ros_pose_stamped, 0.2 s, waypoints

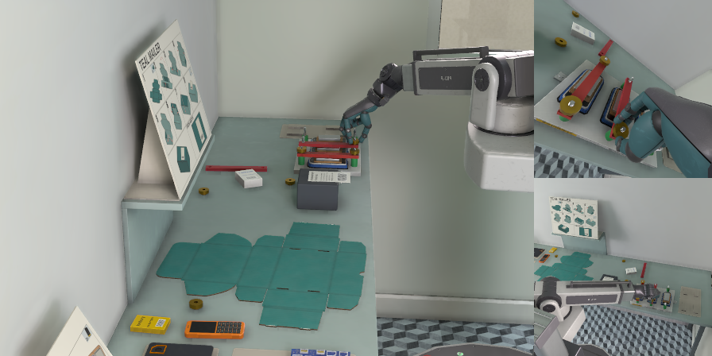R 460 -405 69, -1 1 -100, 100 -7 -1, 18, tips 8 30 121, 25 59 122, 6 67 123, -8 28 65, -17 31 57. Base. Camera 250 2149 941, 17 -91 -37, -98 -19 0
pose: {position: {x: 0.4597, y: -0.4055, z: 0.0685}, orientation: {x: -0.733, y: -0.680, z: 0.001, w: 0.009}}
gripper: {position: 0.0180}
thumb: {thumb_x: 0.0076, thumb_y: 0.0301, thumb_z: 0.1207}
index: {index_x: 0.0254, index_y: 0.0588, index_z: 0.1221}
middle: {middle_x: 0.0064, middle_y: 0.0672, middle_z: 0.1228}
ring: {ring_x: -0.0077, ring_y: 0.0282, ring_z: 0.0650}
little: {little_x: -0.0171, little_y: 0.0305, little_z: 0.0572}
base: {forward: 0.0000, left: 0.0000, turn_left: 0.000}

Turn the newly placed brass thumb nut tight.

pose: {position: {x: 0.4615, y: -0.4074, z: 0.0698}, orientation: {x: -0.810, y: -0.586, z: 0.001, w: 0.005}}
gripper: {position: 0.0030}
thumb: {thumb_x: 0.0215, thumb_y: 0.0589, thumb_z: 0.1081}
index: {index_x: 0.0216, index_y: 0.0493, index_z: 0.1193}
middle: {middle_x: 0.0049, middle_y: 0.0494, middle_z: 0.1148}
ring: {ring_x: -0.0077, ring_y: 0.0280, ring_z: 0.0631}
little: {little_x: -0.0167, little_y: 0.0308, little_z: 0.0577}
base: {forward: 0.0000, left: -0.0001, turn_left: 0.000}
